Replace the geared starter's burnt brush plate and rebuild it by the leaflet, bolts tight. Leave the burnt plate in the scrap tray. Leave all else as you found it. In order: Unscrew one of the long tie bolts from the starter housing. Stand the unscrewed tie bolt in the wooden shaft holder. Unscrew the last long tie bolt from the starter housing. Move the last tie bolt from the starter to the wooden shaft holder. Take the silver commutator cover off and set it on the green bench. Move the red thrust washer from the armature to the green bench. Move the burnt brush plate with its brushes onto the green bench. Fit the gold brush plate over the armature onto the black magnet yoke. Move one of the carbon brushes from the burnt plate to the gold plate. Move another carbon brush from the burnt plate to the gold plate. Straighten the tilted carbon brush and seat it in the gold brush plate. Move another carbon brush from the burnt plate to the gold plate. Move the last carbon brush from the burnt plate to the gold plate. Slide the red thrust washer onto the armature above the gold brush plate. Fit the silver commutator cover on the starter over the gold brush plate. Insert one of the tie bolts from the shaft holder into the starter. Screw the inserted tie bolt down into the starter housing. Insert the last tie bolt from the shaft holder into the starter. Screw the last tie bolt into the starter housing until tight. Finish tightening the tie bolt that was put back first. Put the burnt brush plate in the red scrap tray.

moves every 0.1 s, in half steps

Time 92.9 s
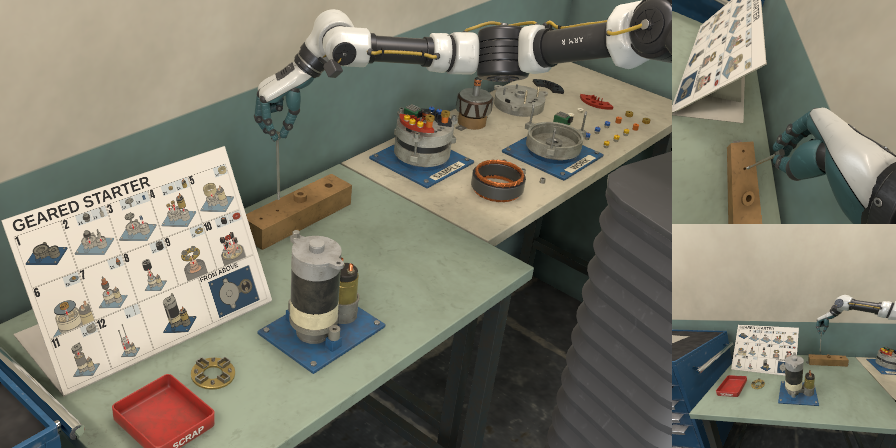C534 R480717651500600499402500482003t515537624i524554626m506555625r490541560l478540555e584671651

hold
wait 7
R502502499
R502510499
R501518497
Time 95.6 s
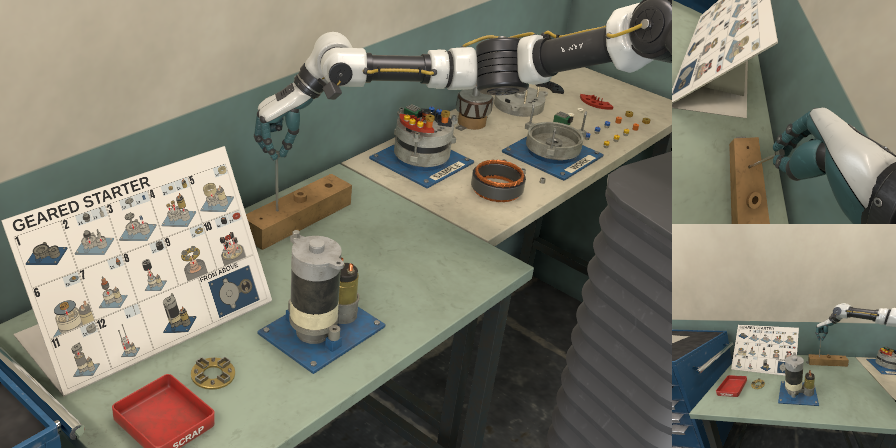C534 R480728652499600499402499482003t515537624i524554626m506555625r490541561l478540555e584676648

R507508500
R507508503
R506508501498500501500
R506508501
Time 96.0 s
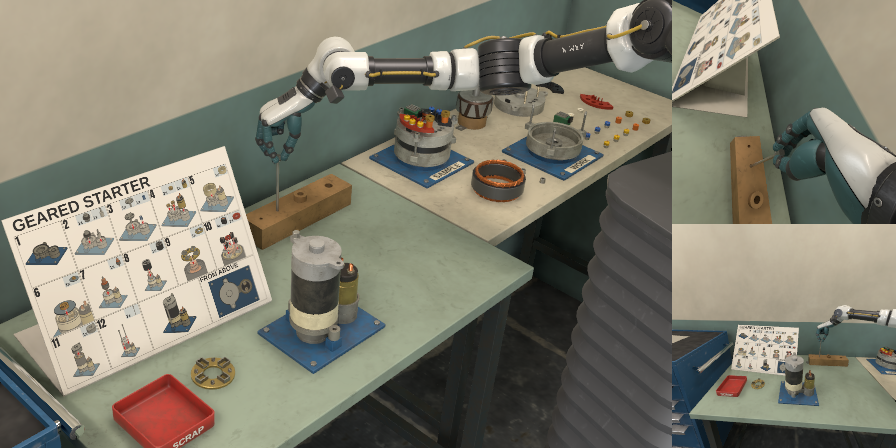C534 R480731652498600498402497482003t515537624i524554626m506555625r490541561l478540555e585677648

R506508498
R505508497
R503508498
R503508498
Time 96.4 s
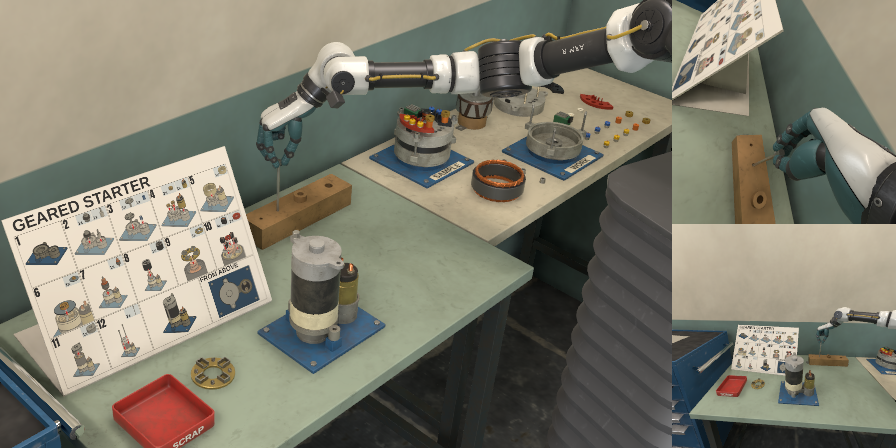C534 R480733652498600497402497482003t515537624i524554626m506555625r490541561l478540555e585678648

R503508498
R503506498
R503502498
hold
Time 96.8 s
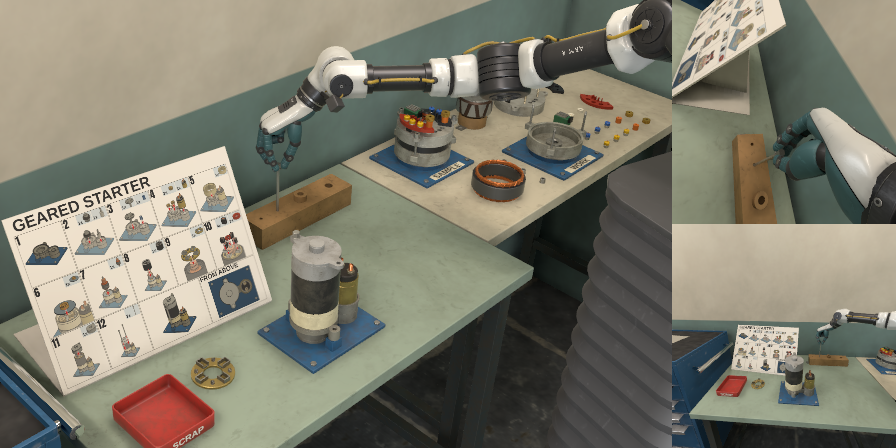C534 R480735652497600497402497482003t515537624i524554626m506555625r490541561l478540555e584678647

R503496498
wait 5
Rt501503499i500498499m500499500
Rt500501500i500499500m500499500
Rt500498500i500502500m500502500
Rt500496500i500504500m500505500
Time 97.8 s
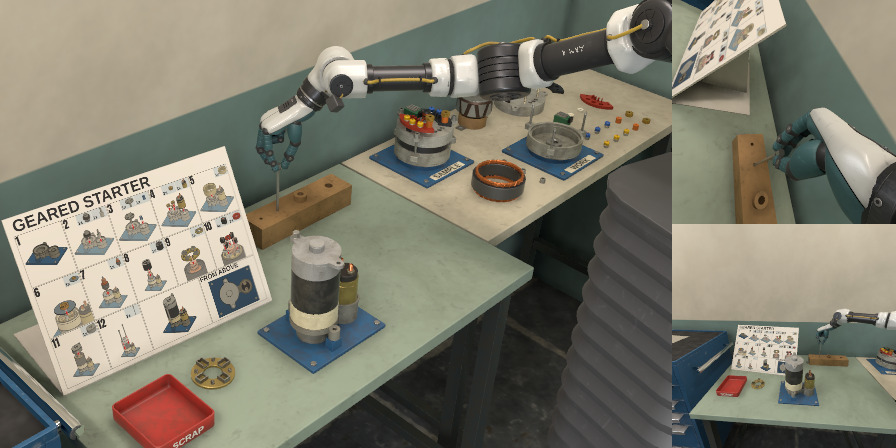C534 R480735652498600497402497482005t515536625i524555626m506556625r490541561l478540555e584678646

Rt500492500i500511500m500509500r500500501l500500501
Ri500510499m500509500r500499503l501499502
Rt500497500i500506499m500504500r500498503l501499503
Ri500501500r500499503l501499503
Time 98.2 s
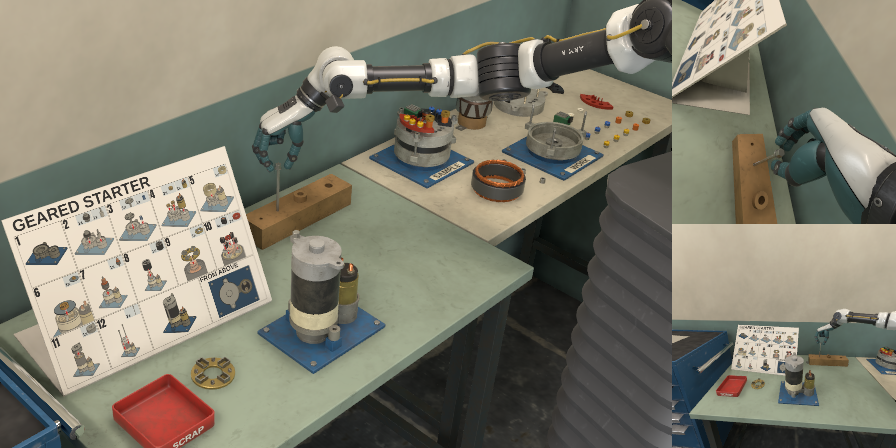C534 R480735652498600497402497482020t515529625i524565625m506564625r490540563l479539557e584678646

R503492498502500499500i500499500r500500502l500500502
R503486498505500497500i500498500r500500502l500500502
R502478496505502497500r500500502
R502468496
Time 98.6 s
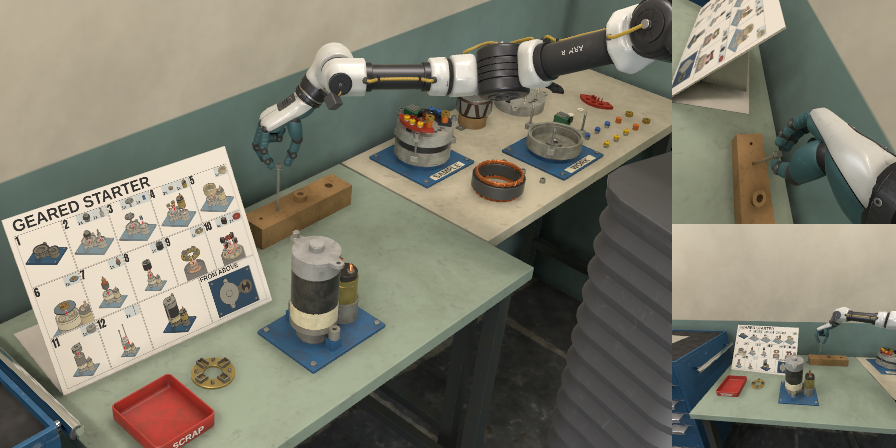C534 R480733652499600500401499483019t515530625i524563625m506564625r490540566l479539559e584678646

R499464488502506499500
R493464476500510500500
R485462457500516500500
R481456440500520500500
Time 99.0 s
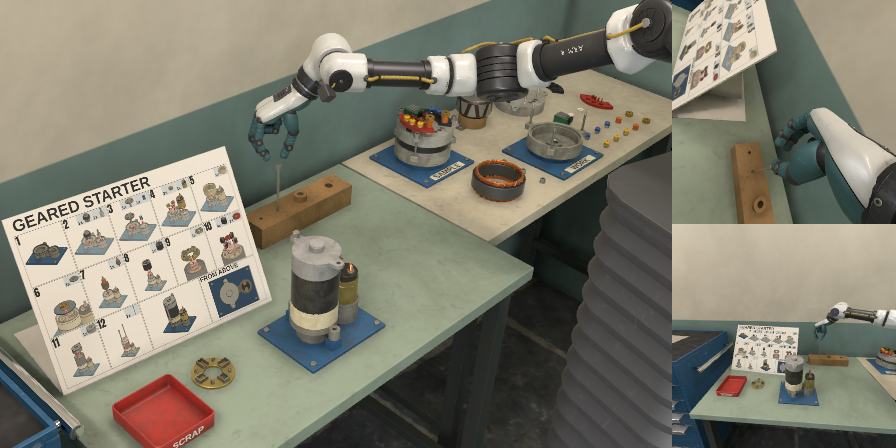C534 R478726647500600500400500491018t515530625i524563625m506564625r490540566l479539560e583678645

R482452425500524500500
R488450411500526500500
R498452402500532500500
R512458397500534500500
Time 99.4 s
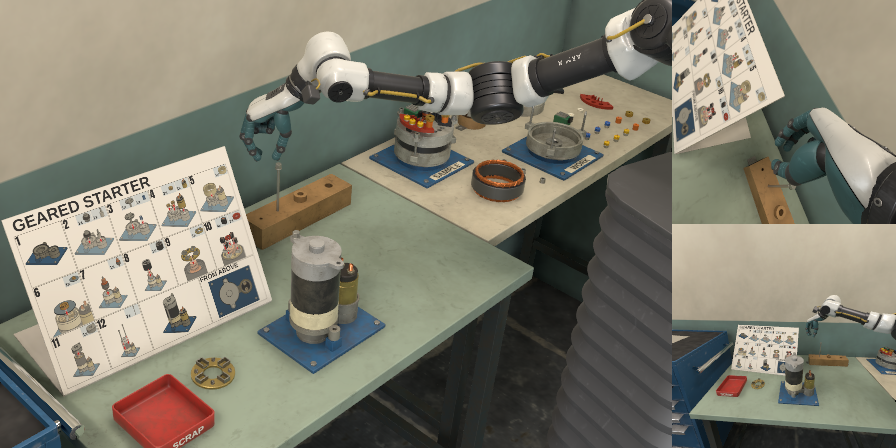C534 R476717629500600500401500512018t515530625i524563625m506564625r490540566l479539560e580684635

R523468396500536500500
R533480397500538500500
R539492398500538500500
R545500396500538500500
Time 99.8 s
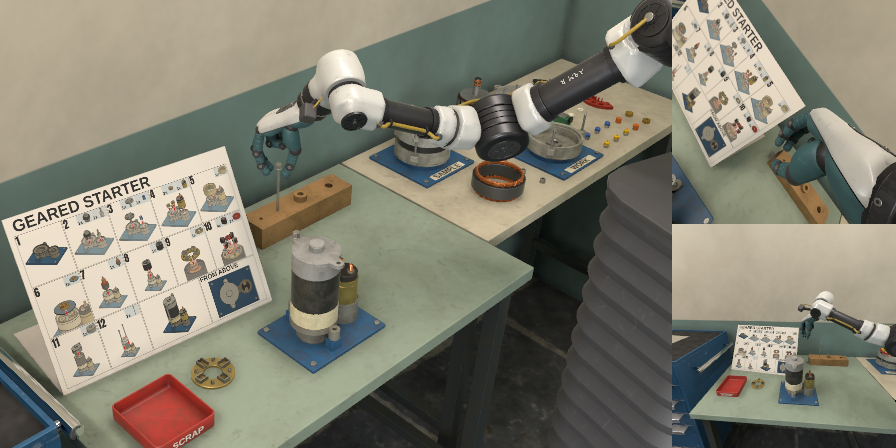C534 R482714608499600499407499537018t515530625i524563625m506564625r490540566l479539560e580692618

R545504399502536499500
R541510404502534499500
R534510411502532499500
R527512423500528500500
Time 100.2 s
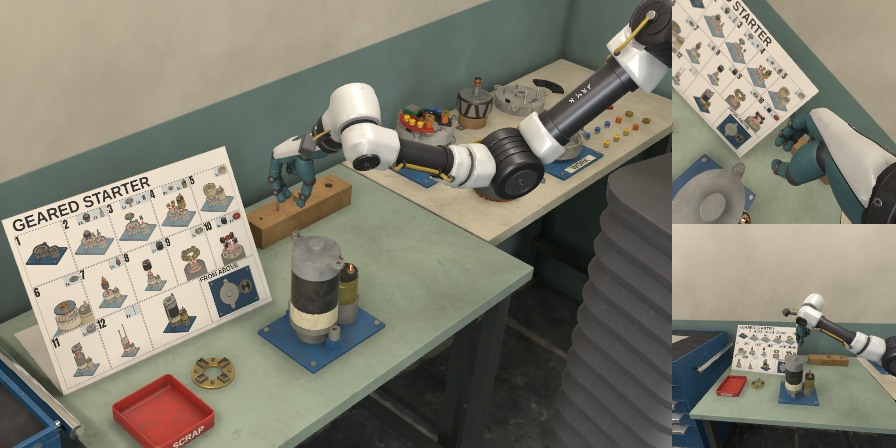C534 R490716589499600500419499558018t515530625i524563625m506564625r490540566l479539560e582698596

R520510433500524500500
R514510447500520500500
R510508462500516500500
R507512478500512500500
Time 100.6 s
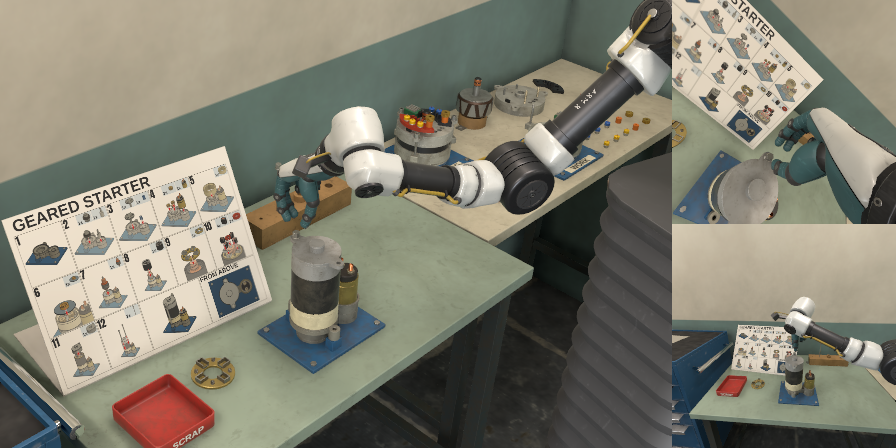C534 R492719579499600500427499569018t515530625i524563625m506564625r490540566l479539560e583697584

R503510491
hold
hold
R503496498500500500500
hold
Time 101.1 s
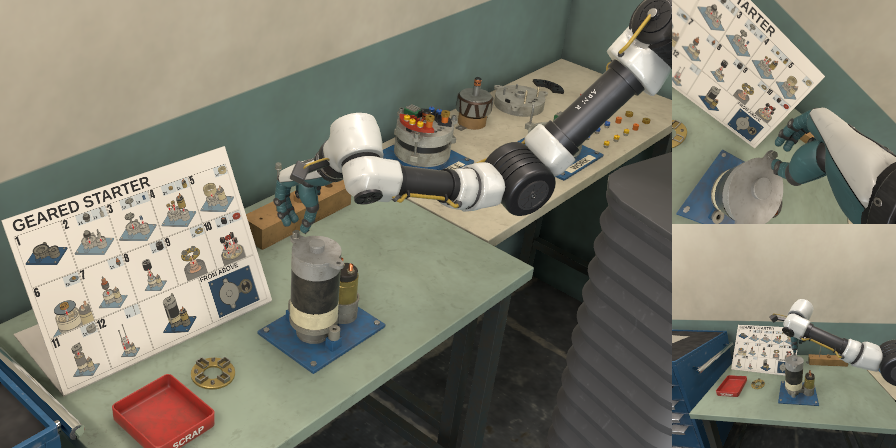C534 R492720578499600500429499570018t515530625i524563625m506564625r490540566l479539560e584697582

R503498498
R503504501500496500500
R501512502499490498500
R501514502499490498500
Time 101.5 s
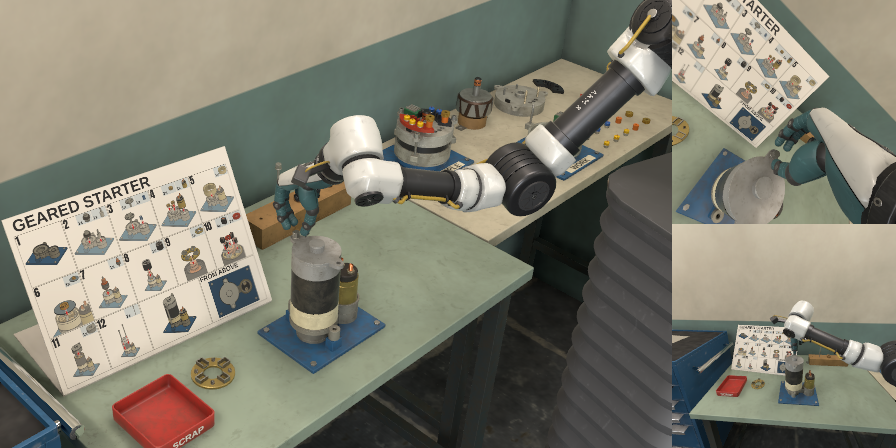C534 R492722578500600500426500567018t515530625i524563625m506564625r490540566l479539560e584698583

R503514501500492500500
R503510501
R503506501
hold
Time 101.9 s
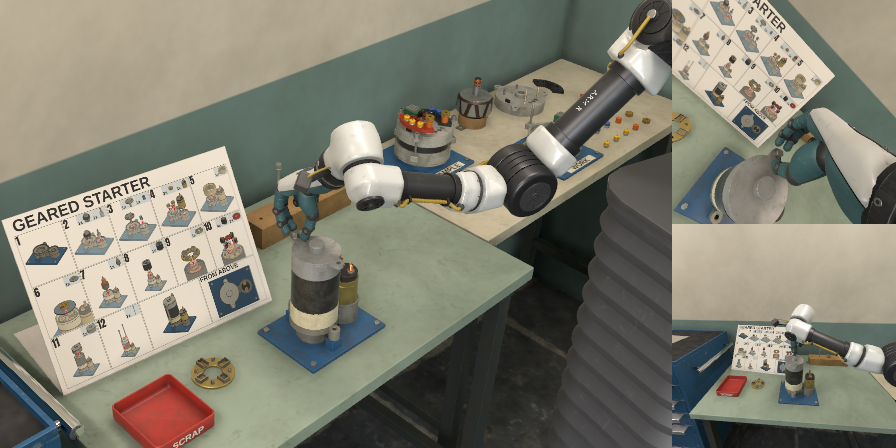C534 R492725578500600500424500565018t515530625i524563625m506564625r490540566l479539560e585699584

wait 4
R503498501
hold
hold
Rt500506500i500496500m500495500
hold
Ri500495500m500495500
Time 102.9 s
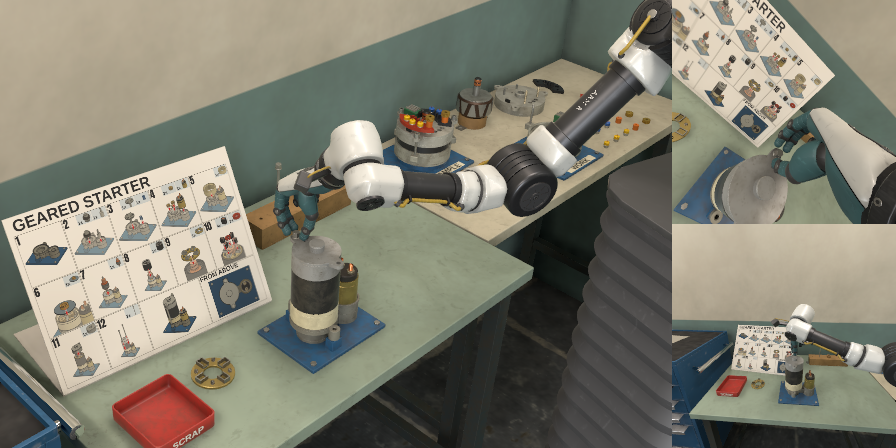C534 R492725578500600500424500565013t515533625i524560625m506560625r490540566l479539560e585699584

Rt500506500i500495500m500495500
Rt500506500i500495500m500495500
Rt500506499i500495500m500495500
Rt500501499i499500500m500495500
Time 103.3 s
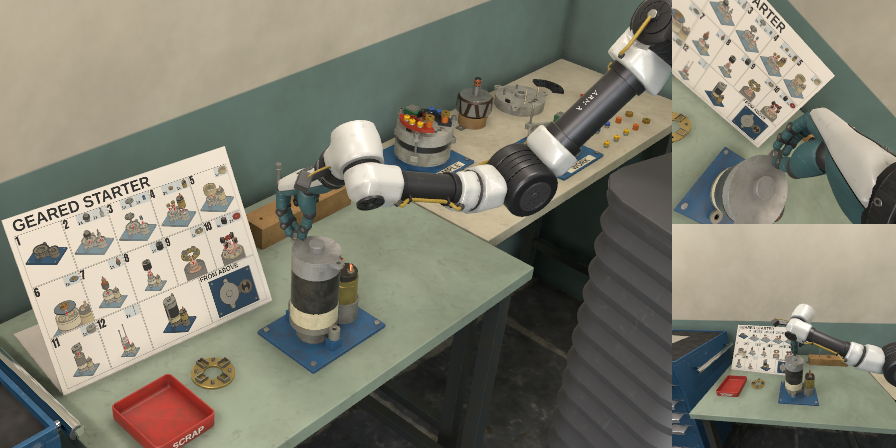C534 R492725578500600500424500565005t515536626i525556626m506555625r490540566l479539560e585699584

Rt500508498i499498499m500499499
Rt501514496i498495498m500497498r500501498l500500498
Rt502521493i498491497m500495496r500500497l501500497
Rt502521492m500493496
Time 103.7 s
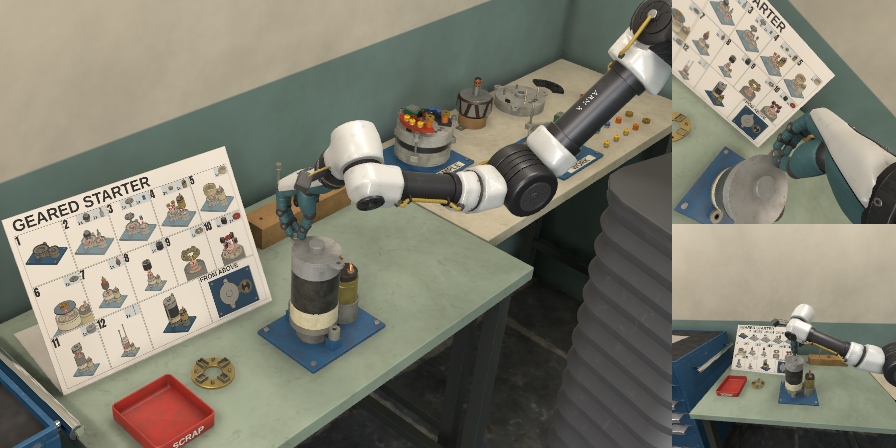C534 R492725578500600500424500565003t515537625i524556626m506555625r490540565l479539558e585699584

Rr500500497l501501497
R502498499m499492496r500500497
Ri498491496r500500497l500500498
R503498498500498500500r500500497l500500498
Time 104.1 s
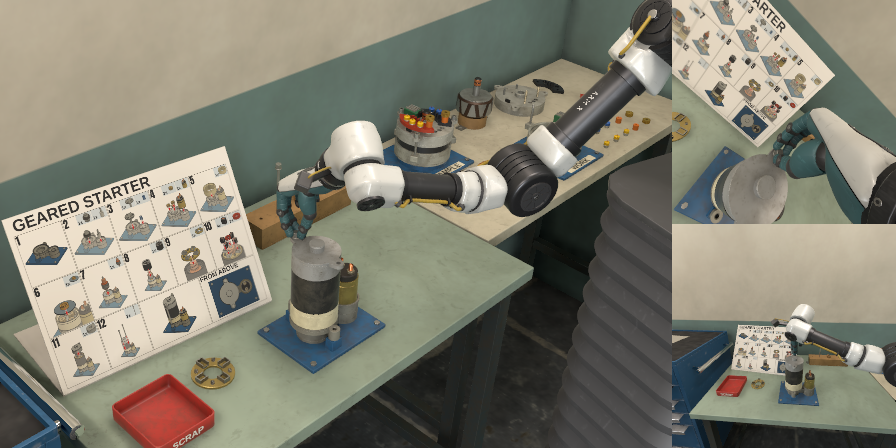C534 R492725578500600500424500565002t515538625i524556626m506554625r490540561l479540555e585699584

R504498499500494500500
R503498501500490500500r500501497l500501498
R503498501500484500500
R503498501500480500500
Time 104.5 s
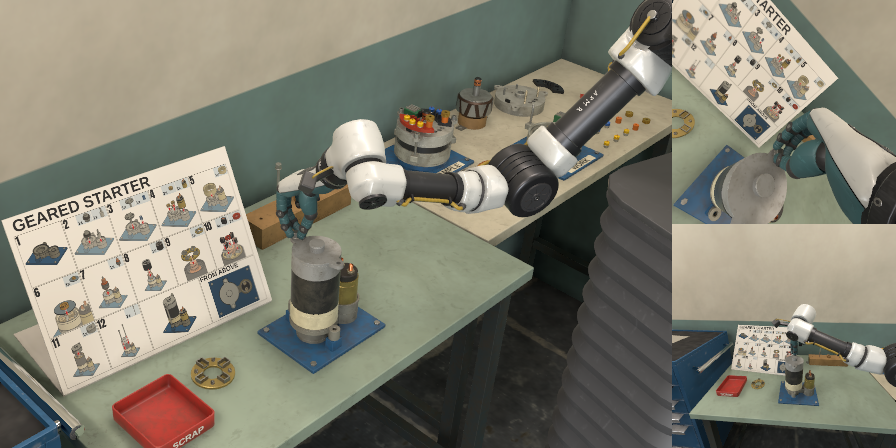C534 R492725578500600500420500560000t515539624i524556625m506552624r491541558l479541553e586700586

R503498501500478500500t501518493i497490496m500495497r499501498l500501498
R503498501500476500500
R503498501501474502500
R503498501501472502500i498489496m500496498r500502499
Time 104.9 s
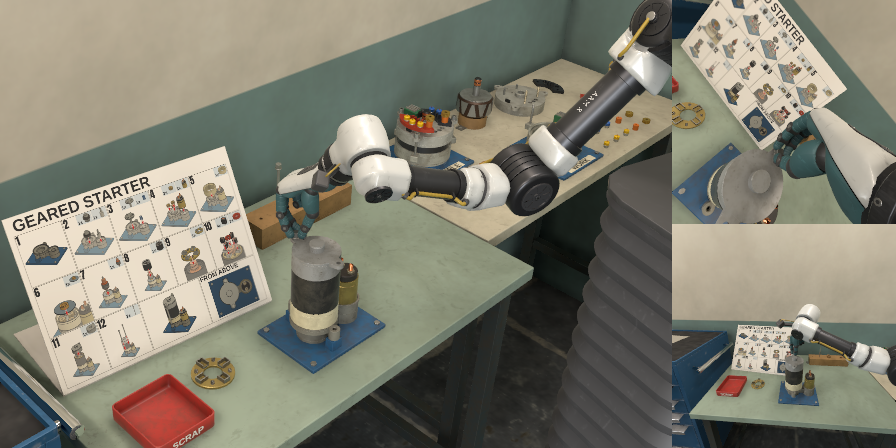C534 R492725578500600500411500546000t515539624i524556625m506552624r490542556l478542551e587702589

R503498501500466500500
R503498501500460500500
R503498501500452500500
R503498501500444500500
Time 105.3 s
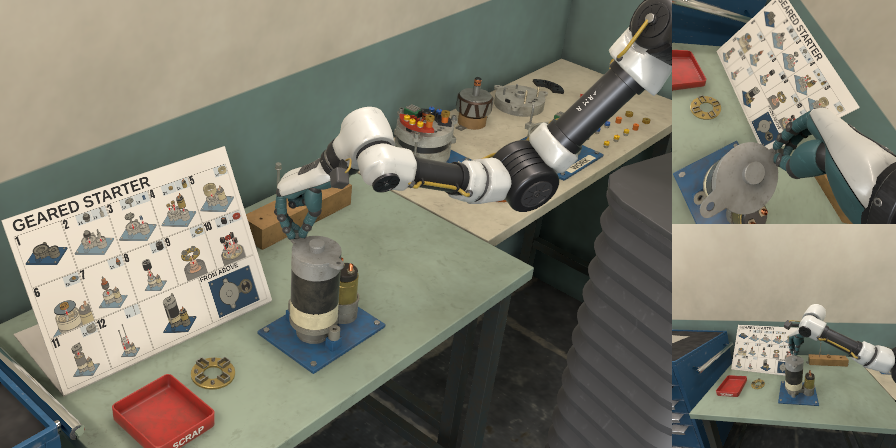C534 R492725578500600500402500521000t515539624i525556625m506553624r490543556l478542551e589703596

R501498502500434500500
R502498503500424500500
R502498503500408500500
R501498502500394500500
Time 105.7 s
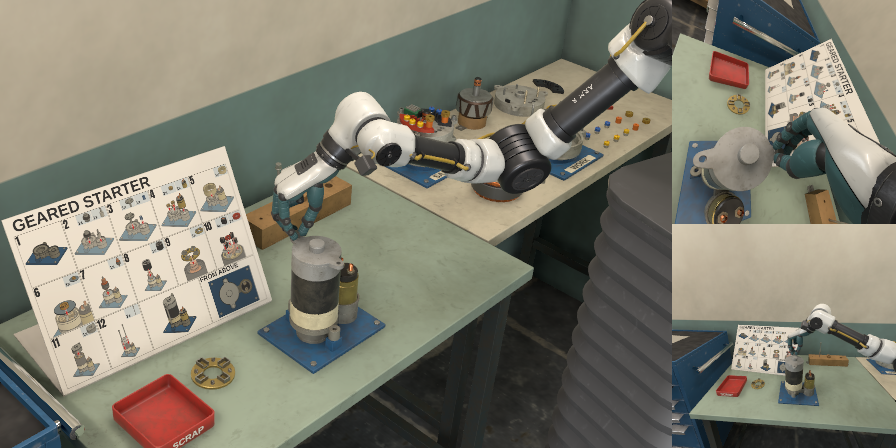C534 R492725579500600501405500468000t515540624i525556625m506553624r490543556l478542551e587701610

R501498502499390498500
R501498502499392498500
R501498502497398499500
R501498502498402501500
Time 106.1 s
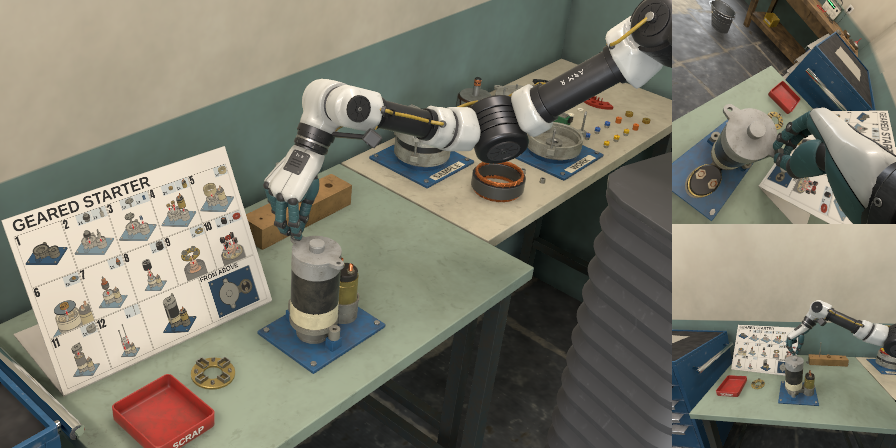C534 R492725579500600500452501412000t515540624i525556626m506553624r490543556l478542551e577691616

R503498501500410500500
R503498501500422500500
R504498499500444500500t501516494i497488495
R504496499
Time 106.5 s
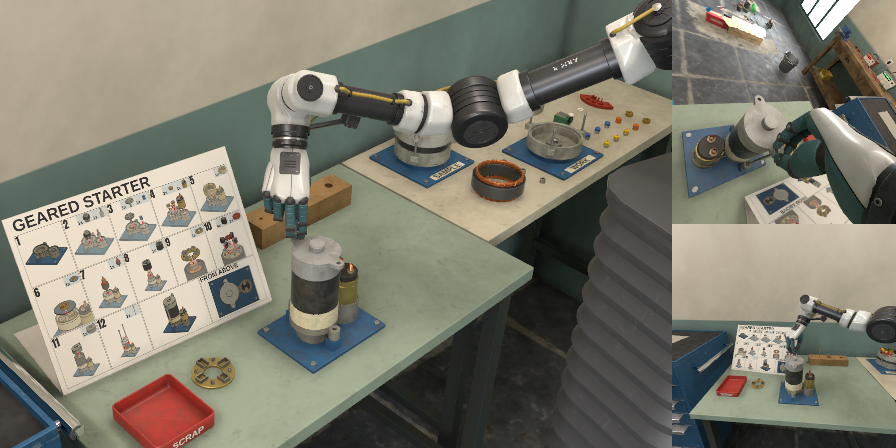C534 R491725579500600500504500400000t515540624i525556625m506553624r490543556l478542551e566678606

R506496501502492499500
hold
hold
R506498498500502500500t501512496i497492497m500496499
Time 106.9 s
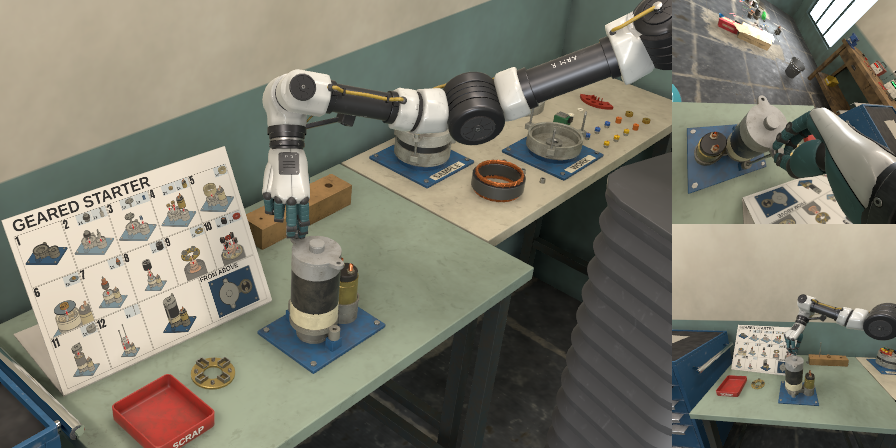C534 R491725579500600500508500400000t515540624i525556625m506553624r490543556l478542551e565677605

R505498497500506500500t500504499i499497499m500499500
R505498497500514500500t500499500i500501500m500501500
R505498497500522500500t500497500i501503500m500504500
R506498498500530500500t500496500i500505500m500506500
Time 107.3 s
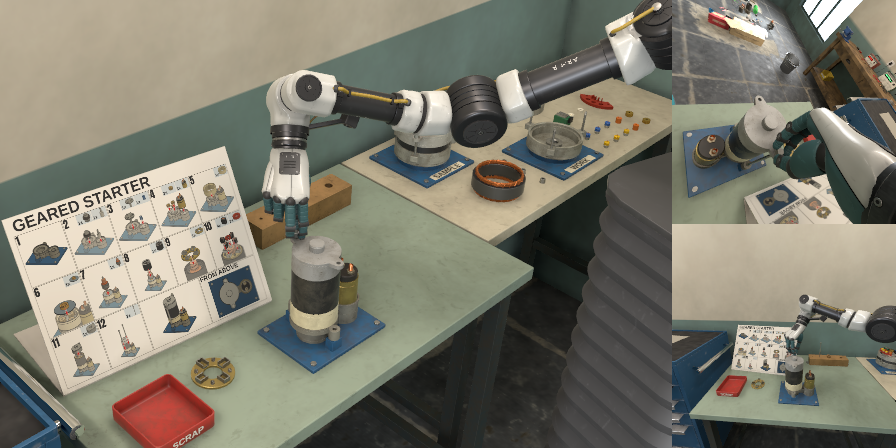C534 R491725579500600500499500400003t515538625i525557625m506554624r490543556l478542551e567680607

R506498498500542500500t500494500i500507500m500509501r500498504l500499504
R504498499500566500500i500507500m501509501r500499504l500499503
R503498498500588500500i499506500m501506501r500498507l501498506
R505496497500598500500i498505501m500501501r500499504l500499503
